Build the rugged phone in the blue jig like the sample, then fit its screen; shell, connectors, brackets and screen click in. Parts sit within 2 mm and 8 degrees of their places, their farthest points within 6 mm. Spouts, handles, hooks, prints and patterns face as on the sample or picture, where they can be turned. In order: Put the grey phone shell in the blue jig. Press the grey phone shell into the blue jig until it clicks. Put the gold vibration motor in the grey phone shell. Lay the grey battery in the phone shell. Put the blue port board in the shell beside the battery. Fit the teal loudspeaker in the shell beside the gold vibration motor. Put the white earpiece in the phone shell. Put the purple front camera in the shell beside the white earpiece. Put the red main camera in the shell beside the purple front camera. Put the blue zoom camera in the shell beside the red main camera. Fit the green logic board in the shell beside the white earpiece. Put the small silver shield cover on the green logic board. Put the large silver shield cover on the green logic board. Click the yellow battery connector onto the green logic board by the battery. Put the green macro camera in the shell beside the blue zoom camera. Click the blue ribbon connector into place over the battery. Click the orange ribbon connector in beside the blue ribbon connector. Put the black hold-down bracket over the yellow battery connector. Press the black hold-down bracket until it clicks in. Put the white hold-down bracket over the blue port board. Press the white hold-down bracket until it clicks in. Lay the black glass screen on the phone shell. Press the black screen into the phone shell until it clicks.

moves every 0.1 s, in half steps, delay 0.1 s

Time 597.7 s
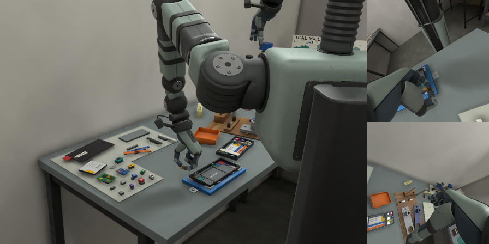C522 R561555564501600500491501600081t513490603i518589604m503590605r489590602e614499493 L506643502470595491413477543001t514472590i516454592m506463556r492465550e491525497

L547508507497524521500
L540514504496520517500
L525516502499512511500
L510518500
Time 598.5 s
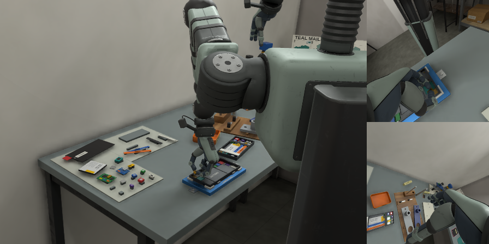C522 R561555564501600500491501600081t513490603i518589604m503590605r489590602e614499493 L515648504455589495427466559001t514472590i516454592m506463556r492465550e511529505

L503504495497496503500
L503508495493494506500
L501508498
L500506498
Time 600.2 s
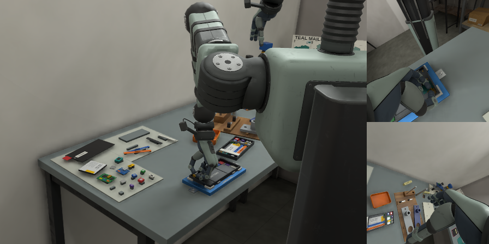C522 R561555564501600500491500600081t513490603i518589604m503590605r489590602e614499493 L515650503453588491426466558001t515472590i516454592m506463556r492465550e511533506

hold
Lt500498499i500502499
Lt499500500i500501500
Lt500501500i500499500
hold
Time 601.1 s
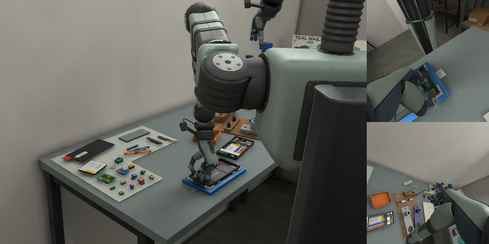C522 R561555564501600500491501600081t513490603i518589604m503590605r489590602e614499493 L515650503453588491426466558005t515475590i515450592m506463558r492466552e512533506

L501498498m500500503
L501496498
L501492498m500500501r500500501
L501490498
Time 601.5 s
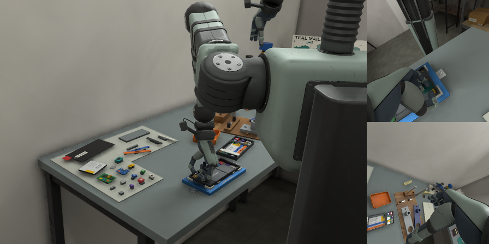C522 R561555564501600500491501600081t513490603i518589604m503590605r489590602e614499493 L515650503453588491426466558005t515474590i515448592m506463561r492466555e512533506

L501492498m500500501
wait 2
L502498500
hold
L498490499500498500500t500503500i500497499
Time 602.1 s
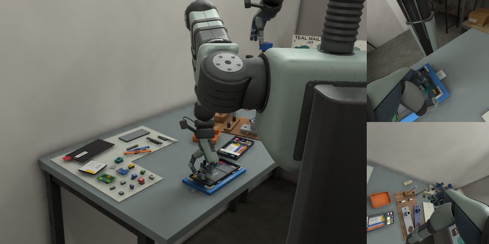C522 R561555564501600500491501600081t513490603i518589604m503590605r489590602e614499493 L515649503453588491426466558005t515473590i515448592m506464562r492466555e511531506

L491476498500494498500t499507501i499493500
L478472501501486496500t499510501i499490499
L460478504502474493500t499511501i499489500
L446486505502468491500t497511501i498489500
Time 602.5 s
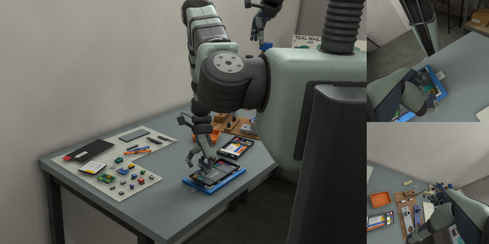C522 R561555564501600500491501600081t513490603i518589604m503590605r489590602e614499493 L512645504455588488422467554015t514480591i514441592m506464562r492466555e508528504

L440490507504466491500t499511503i499489504
L442492506504466493500t499511507i499490508
L444492506504466493500t500511510i500490511
L446494505506464492500t501510509i500491509
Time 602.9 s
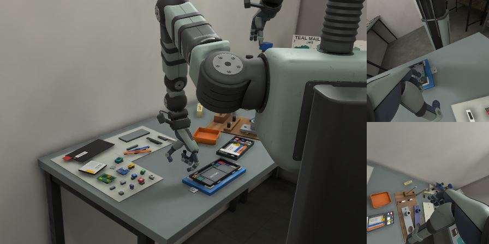C522 R561555564501600500491501600081t513490603i518589604m503590605r489590602e614499493 L500643505465592480409472531036t512494595i513427596m506464562r492466555e491527498

L446494505506464492500t501510505i500491504
L443494504506466492500
L443494504507466494500
L445496503507466494500t499501500
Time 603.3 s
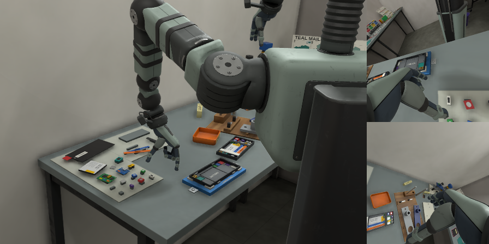C522 R561555564501600500491501600081t513490603i518589604m503590605r489590602e614499493 L488642507477594476403477504055t513506604i512414604m506464562r492466555e477528489

L445496503509466494500
L445496503509466496500
L446496505509466496500
L445498503509466496500
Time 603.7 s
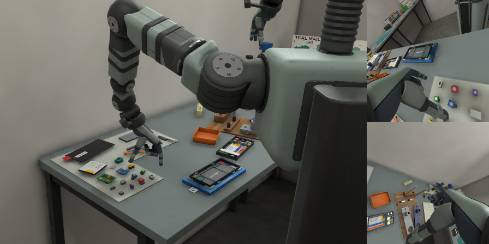C522 R561555564501600500491501600081t513490603i518589604m503590605r489590602e614499493 L476642508487597478404482477056t512508604i512414604m506464562r492466555e466531479

L445500503510464498500e461524450
L445500503510464498500e465526451
L445500501508466498500e473524457
L447500501508466498500e475526459
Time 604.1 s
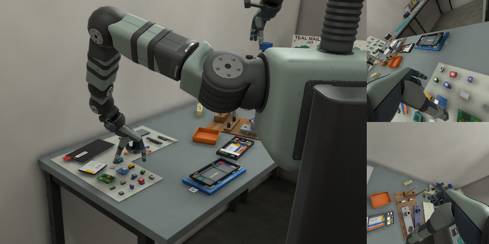C522 R561555564501600500491501600081t513490603i518589604m503590605r489590602e614499493 L463642510496598482414488451056t512507604i512414604m506464562r492466555e457535467

L447500503510466500500
L447502503511466501500
L447502503511466501500
L447502503511466501500
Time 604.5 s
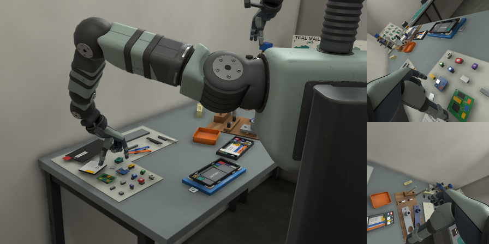C522 R561555564501600500491501600081t513490603i518589604m503590605r489590602e614499494 L451643512501599489430492429056t512507604i512414604m506464562r492466555e452540458

L447502503509466502500
L449504502509466502500
L451506502509466504500
L463508501507474504500
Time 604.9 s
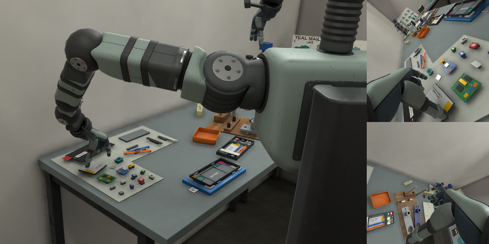C522 R561555564501600500491501600081t513490603i518589604m503590605r489590602e614499494 L439644513502600496451498413056t512507604i512414604m506464562r492466555e450546451

L482512500505486503500
L495510497
hold
L503498497
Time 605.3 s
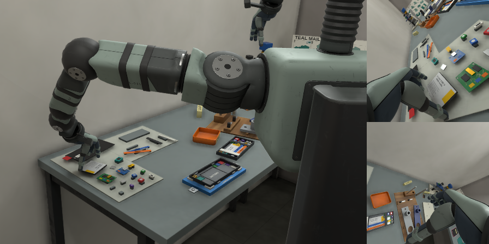C522 R561555564501600500491501600081t513490603i518589604m503590605r489590602e614499494 L433647514500600500462500407056t512507604i512414604m506464562r492466555e449549449

hold
hold
Li501500501
Lt501501500i503499501m499499510
Lt501502499i505498500m498490527
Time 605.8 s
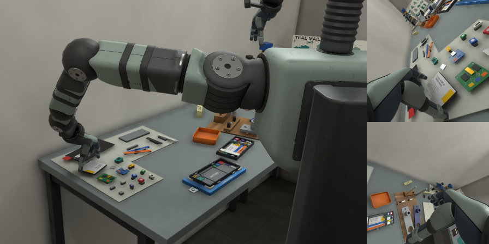C522 R561555564501600500491501600081t513490603i518589604m503590605r489590602e614499494 L433647514500600500462500407056t512507604i513413604m506464562r492466555e449549449

Lt500502499i506498500m499467539
Lt500502499m500450530
Lm502458514
Lt500501500m502477502
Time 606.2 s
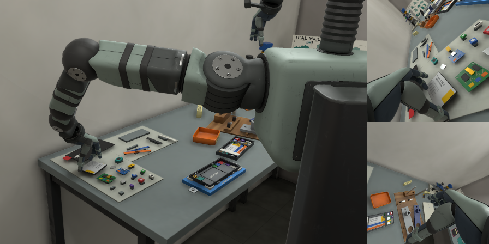C522 R561555564501600500491501600081t513490603i518589604m503590605r489590602e614499494 L433647514500600500462500407074t513509603i519412605m504434603r492466555e449549449

hold
hold
hold
L504504499t500493501i500503501m500503500
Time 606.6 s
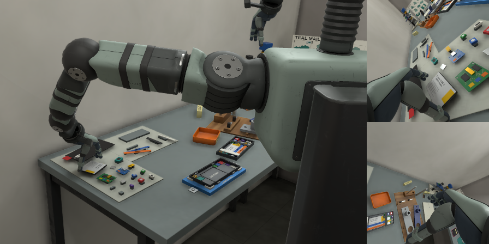C522 R561555564501600500491501600081t513490603i518589604m503590605r489590602e614499494 L433647514500600500462500407081t513511603i519411604m506411605r492466555e449549449

L506512500i500505501m500504500
L506514499m500504500
L503512497t500497501i500501500m499500500
L503506497t500492501i500503501m500504500r500500499
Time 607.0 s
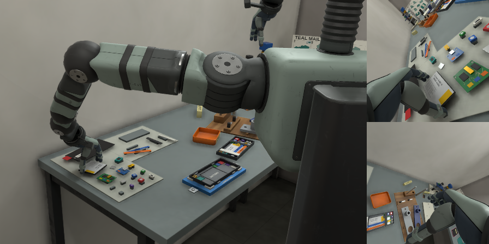C522 R561555564501600500491501600081t513490603i518589604m503590605r489590602e614499494 L433650514500600500462500407076t513504604i519416605m506415605r492466555e449551451

Lt500501500i501502500m500503500r500500501
Lm500502500r500500501
hold
hold
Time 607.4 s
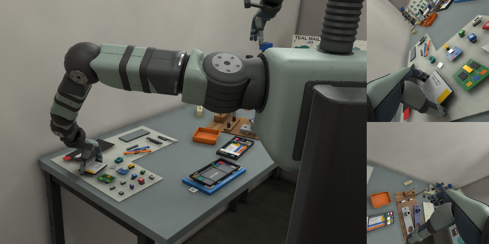C522 R561555564501600500491501600081t513490603i518589604m503590605r489590602e614499494 L433651514500600500462500407073t513504605i520418606m505417605r492466556e449552451

hold
hold
L501494498
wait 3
Lt500496500i500503500m500503500
Lt500495500i500505500m500505500
Lt500495500
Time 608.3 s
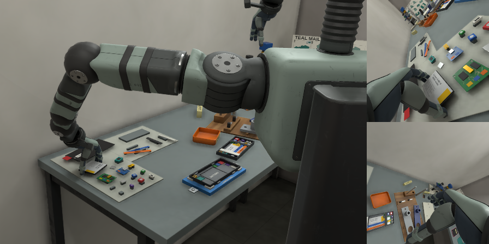C522 R561555564501600500491501600081t513490603i518589604m503590605r489590602e614499494 L433651514500600500462500407072t513503605i520419605m505418605r492466556e449552451

Lt500495500i500504500m500505500
Lt500501500i500499500m500505500
Lt500496501i499502501m500501500r500500499
Lt500489501i499504501m500503500r500500498
Lt500482500i499508500m500505499r500500497
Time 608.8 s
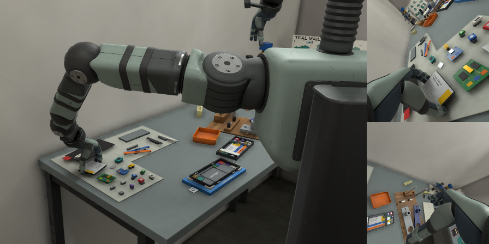C522 R561555564501600500491501600081t513490603i518589604m503590605r489590602e614499494 L433651514500600500462500407066t513501604i520422606m505423606r492466556e449552451

Lm500507499
Lt501485500r500500498
Lt501486500r500500498
Lr500500498
hold
L504496499r500500498
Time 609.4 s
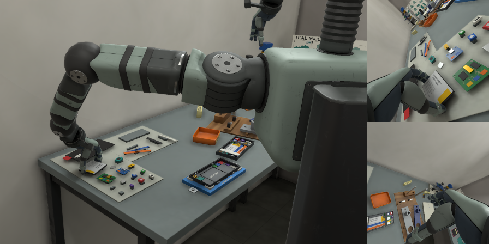C522 R561555564501600500491501600081t513490603i518589604m503590605r489590602e614499494 L433651514500600500462500407063t513498605i520423605m505422605r492466551e449552451

L502496501 B498499500
L500496506 B496499500
L498496509r500499498 B494498500
L497496511 B492497500
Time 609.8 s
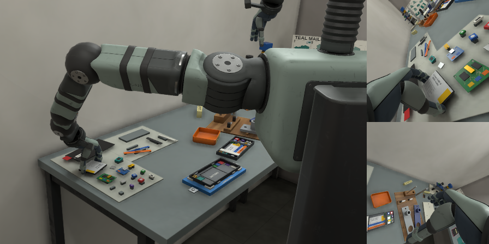C522 R561555563501600499491501600081t513490603i518589604m503590605r489590602e614499493 L433651515500600500462500407063t513498605i520423605m505422605r492466549e450552451

L493496514 B490497500
L494496518 B489497500
L493496520t500486500i500507501r500499499 B488496500
L491496523 B487495500
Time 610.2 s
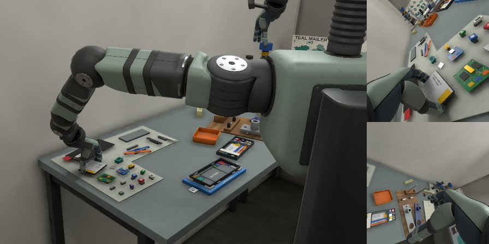C522 R563555558501600500491500600081t513490603i518589604m503590605r489590602e616499489 L433651515501600500462500408063t513498605i520423605m505422605r492465548e452554451

L492494525 B486495500
L492494525 B485495500
L490496525 B485495500
L489496523 B486496500
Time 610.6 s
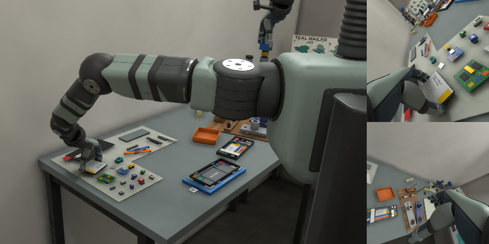C522 R566555552501600500491501600081t513490603i518589604m503590605r489590602e619499483 L433651515501600500462500408063t513498605i520423606m505422605r492464547e457557451

L491496523 B486496500
R502500500 L491496523 B487496500
L493496520 B488496500
L496496517 B489496500
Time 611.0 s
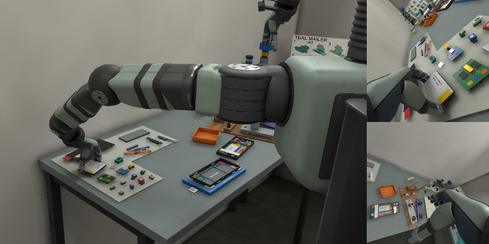C522 R568555546501600500491500600081t513490603i518589604m503590605r489590602e621499477 L433651514501600500462500408063t513498605i520423606m505422605r492464547e462563449

L496496516 B491497500
L497496511 B493497500
L498498507 B494498500
L501496504 B496499500
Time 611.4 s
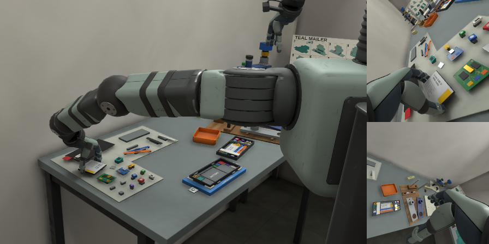C522 R570555543501600500491500600081t513490603i518589604m503590605r489590602e623499473 L433651514501600500462500408063t513498605i520423606m505422605r492464547e466569449

hold
L504496499
hold
hold
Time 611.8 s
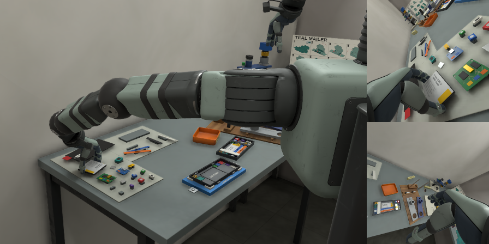C522 R570555542501600500491501600081t513490603i518589604m503590605r489590602e623499472 L433651514501600500462500408063t513498605i520423606m505422605r492464547e467570448

hold
hold
L505476497
L508460498500498500500
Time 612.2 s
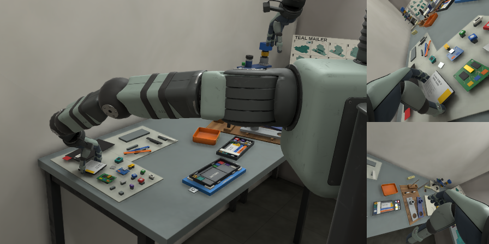C522 R571555542501600500491500600081t513490603i518589604m503590605r489590602e623499472 L433650514501600500462500408063t513498605i520423606m505422605r492464547e467570449

L520460499500488500500
L534468498500476502500
L542474494500470502500
L546480495500466502500
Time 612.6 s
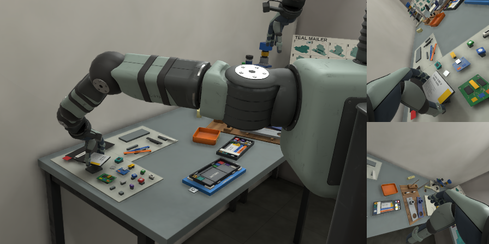C522 R571555542501600500491501600081t513490603i518589604m503590605r489590602e623499472 L438643514500600500474500404063t513498605i520423606m505422605r492464547e464555445

L549488496500464502500
L549492496500464502500
L547492497500464502500
L547492497500464502500
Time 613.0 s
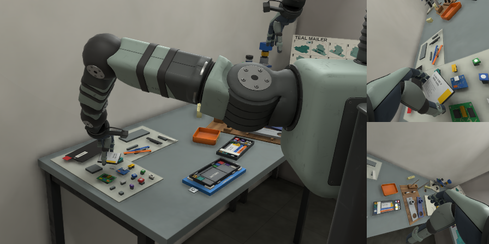C522 R571555542501600500491501600081t513490603i518589604m503590605r489590602e623499472 L447641514498600500501500400063t513498605i520423606m505422605r492464547e462545439

L547494497500464502500
L547494499500464502500
L547494497499464502500
L547492499499464502500
